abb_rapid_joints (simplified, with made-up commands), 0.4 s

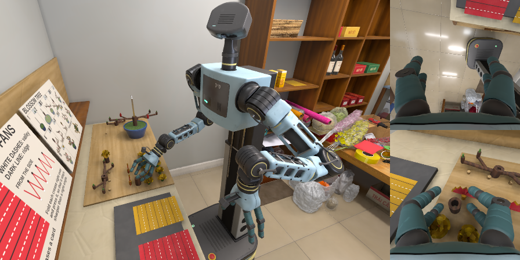R joints -22 5 -14 109 -6 -30 96, 460 -132 72, 81 18 -56, 21 -98 0, 48, tips 19 -32 132, 19 31 131, -19 31 130, -19 -31 131. L joints -38 43 39 139 59 -110 102, 260 398 215, 0 0 -100, 0 -100 0, 112, tips 19 66 131, 19 -66 131, -19 -66 131, -19 66 131. Torso joints 781. Base. Camera 600 696 751, -43 -77 -47, -88 48 2
T_ROB_R: MoveAbsJ [-22.5,4.9,-14.4,108.6,-5.7,-29.6,95.8], v10, fine, tool0;
T_ROB_R: g_MoveTo 47.5;
T_ROB_R: Set_thumb [18.6,-32.3,131.6];
T_ROB_R: Set_index [18.6,31.4,130.7];
T_ROB_R: Set_middle [-18.6,31.2,130.5];
T_ROB_R: Set_ring [-18.6,-31.1,130.8];
T_ROB_L: MoveAbsJ [-38.4,42.6,39.5,138.6,58.8,-109.8,102.1], v10, fine, tool0;
T_ROB_L: g_MoveTo 111.7;
T_ROB_L: Set_thumb [18.6,66.1,131.0];
T_ROB_L: Set_index [18.6,-66.1,131.0];
T_ROB_L: Set_middle [-18.6,-66.1,131.0];
T_ROB_L: Set_ring [-18.6,66.1,131.0];
Set_torso [781.2];
Set_base [0.0,0.0,0.0];

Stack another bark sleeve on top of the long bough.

T_ROB_R: MoveAbsJ [-20.3,4.3,-14.4,104.7,-5.6,-28.0,95.6], v40, fine, tool0;
T_ROB_R: g_MoveTo 47.0;
T_ROB_R: Set_thumb [18.6,-31.7,131.5];
T_ROB_R: Set_index [18.6,30.7,130.7];
T_ROB_R: Set_middle [-18.6,31.5,130.5];
T_ROB_R: Set_ring [-18.6,-31.3,130.8];
Set_base [0.0,0.2,0.0];
